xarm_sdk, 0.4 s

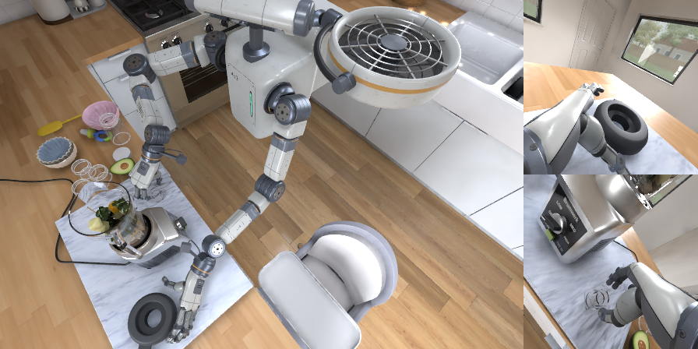R 490 -30 1004, 6 -12 -99, 94 35 1, 47, tips 15 16 124, 24 78 125, 6 77 125, -10 40 66, -22 39 59. L 652 324 980, 87 -25 -42, -35 -92 -18, 96, tips 15 36 106, 21 -129 107, 4 -130 108, -13 -131 104, -30 -123 86. Camera 478 535 1825, -34 -38 -86, -77 64 1
right.set_servo_cartesian([489.9, -29.7, 1003.5, 179.2, 7.9, 110.4])
right.set_gripper_position(413)
right.move_thumb(15.1, 16.0, 124.3)
right.move_index(23.7, 77.6, 125.4)
right.move_middle(6.0, 77.5, 125.0)
right.move_ring(-9.8, 39.9, 66.2)
right.move_little(-21.6, 39.1, 59.2)
left.set_servo_cartesian([651.7, 323.9, 980.3, -157.3, -62.6, -41.4])
left.set_gripper_position(850)
left.move_thumb(15.2, 36.3, 106.2)
left.move_index(21.1, -129.4, 106.9)
left.move_middle(3.9, -130.5, 108.4)
left.move_ring(-12.7, -131.1, 104.3)
left.move_little(-30.3, -122.8, 86.2)

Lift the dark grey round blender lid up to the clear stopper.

right.set_servo_cartesian([490.0, -29.8, 982.8, 179.2, 7.9, 110.4])
right.set_gripper_position(415)
right.move_thumb(15.2, 15.5, 124.6)
right.move_index(23.9, 77.0, 125.4)
right.move_middle(6.0, 77.6, 125.0)
right.move_ring(-9.7, 40.0, 66.6)
right.move_little(-21.5, 39.1, 59.1)
left.set_servo_cartesian([678.7, 313.4, 974.5, -157.4, -62.6, -41.2])
left.move_thumb(15.4, 36.5, 106.9)
left.move_index(21.0, -129.8, 107.5)
left.move_middle(3.9, -130.6, 108.4)
left.move_ring(-12.7, -131.2, 104.2)
left.move_little(-30.9, -124.3, 84.0)
